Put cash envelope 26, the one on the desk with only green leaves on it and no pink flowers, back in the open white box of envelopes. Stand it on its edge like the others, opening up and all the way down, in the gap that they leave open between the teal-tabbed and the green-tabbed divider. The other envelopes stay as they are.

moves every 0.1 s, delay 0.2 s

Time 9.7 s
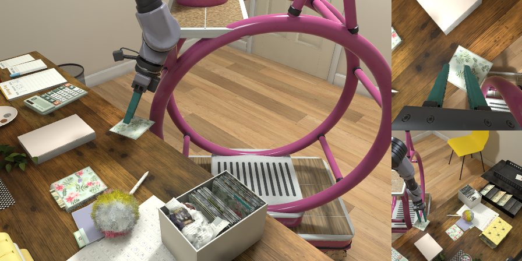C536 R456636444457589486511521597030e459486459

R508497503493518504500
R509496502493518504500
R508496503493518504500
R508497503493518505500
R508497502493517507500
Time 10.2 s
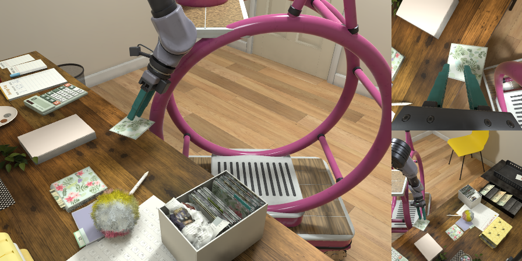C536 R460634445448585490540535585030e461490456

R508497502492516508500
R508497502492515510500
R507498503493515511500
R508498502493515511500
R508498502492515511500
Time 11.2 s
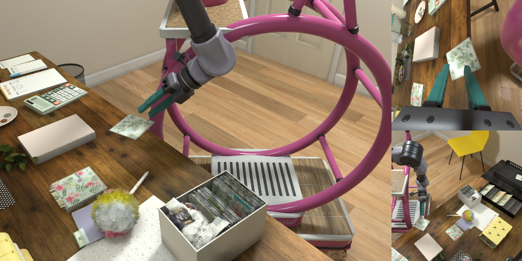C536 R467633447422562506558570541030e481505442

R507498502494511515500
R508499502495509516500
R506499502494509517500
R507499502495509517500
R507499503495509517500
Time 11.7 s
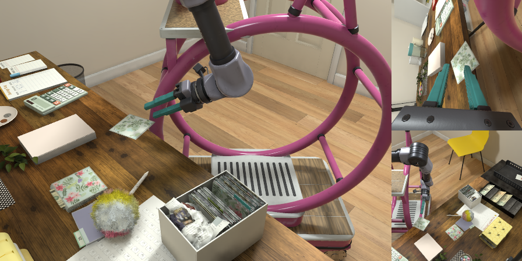C536 R471633448410541517544587521030e496517436

R507499503495509517500
R507499502494509517500e524528497
R506499502495509517500e522528498
R506501502495508516500e522529499
R504508501496506513500e518530500
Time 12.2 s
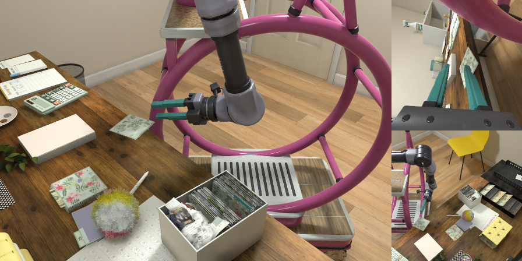C536 R474632449406515530518598506030e510531434

R502515500497505510500
R500522499
R498525498499501502500
R497520497
R497513498
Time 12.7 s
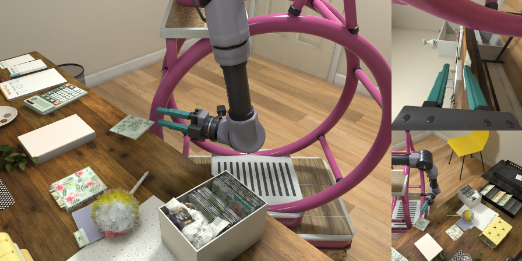C536 R475640449408500538500600500030e516546435

hold
R500502500
hold
hold
R498499502
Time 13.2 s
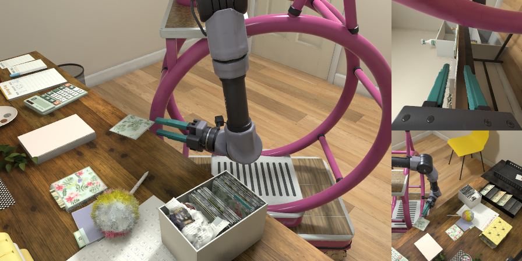C536 R474645448408500538500600500030e516550436

R495499504
R492499505
R491499506
R492499506
R494499505
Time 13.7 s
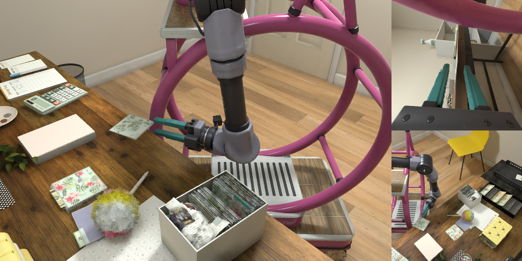C536 R472645449408500538500600500030e514550435

R497499503
R499499501
hold
R500499500500500500470
hold
hold
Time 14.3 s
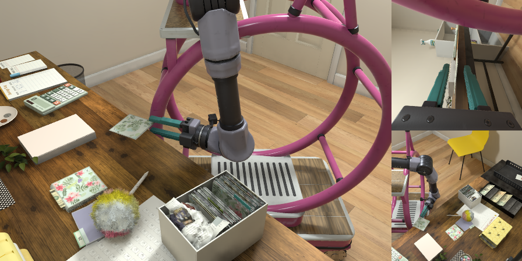C536 R469645451408500538500600500030e513549435

R501499501
hold
hold
R501494501
R502486501
R503478498498501498500e491475497
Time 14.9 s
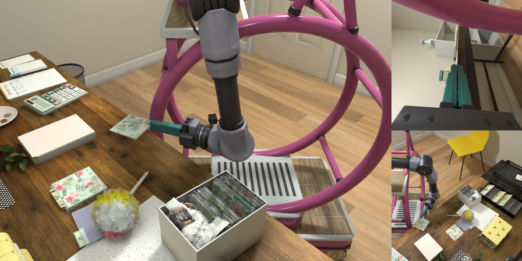C536 R470645451408500538500600500000e513549435

R505474494495503495500
R507473488491505492500
R510476484489506490500
R510477481487507489500
R510478480487508488500
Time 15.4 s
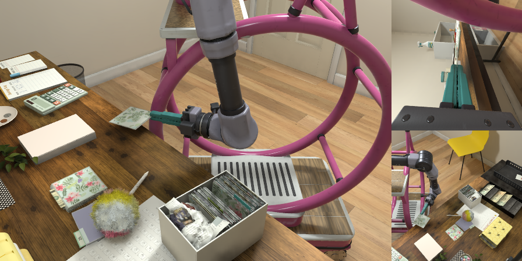C536 R472633447410512542509599491000e505531434

R510477480487508488500
R511478479486507488500
R511478479486508489500e469467512
R511479479486509489500
R511480479486510490500
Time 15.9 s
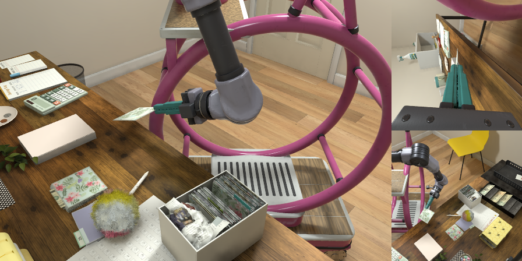C536 R478622436421541546527590466000e490510439

R512481478486511491500
R512481478487511491500
R512481477487511491500
R512481477486511491500
R512481477486512492500
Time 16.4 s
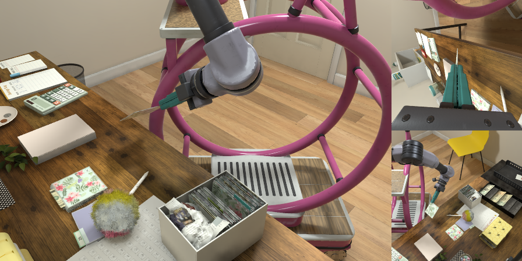C536 R483612425439565546532573440000e477499445

R512482477487513493500e480492511
R513483476487513493500
R513485475487514493500
R514484474487514494500
R514485474488514495500
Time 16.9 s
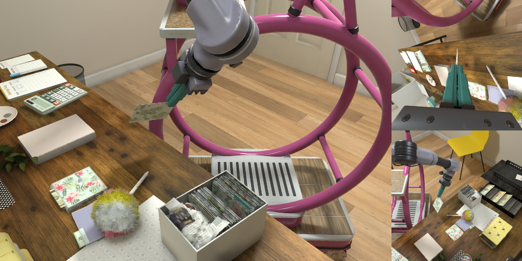C536 R490603412459582540525552418000e468494450

R514485475488514495500
R514487474489515495500
R515488473489516495500e493505501
R515489472490517496500e496507499
R514489471490517497500e499506498
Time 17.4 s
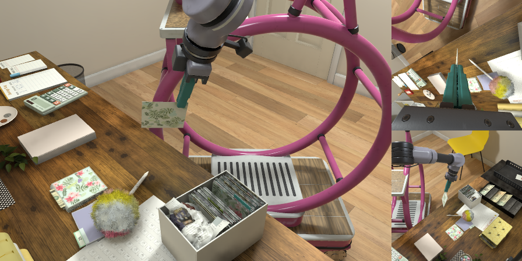C536 R497596398477593530505532405000e465494452

R516490470490517497500e503506496
R516491471491517498500e505507495
R516492470492518498500
R517494469493518499500
R517495469493519499500
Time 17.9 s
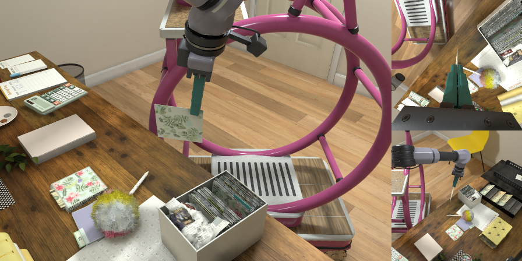C536 R504592382489598519476516404000e467498450

R517496469494519499500
R516497468495519500500
R518500468497519501500
R517502468498519501500e533524483
R517502468498519501500e537528483
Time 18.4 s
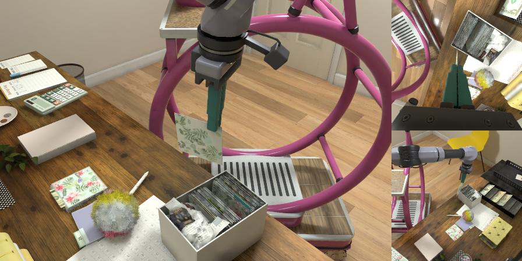C536 R513590365496599512445508417000e479504443

R515503470499517501500
R514502475499514501500
R509501484499510501500
R505499494499505501500
R501499499
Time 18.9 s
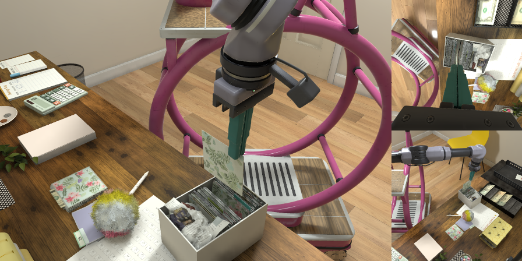C536 R521592350499599512423507437000e498518436

hold
hold
R500504500
R500510500
R500517500
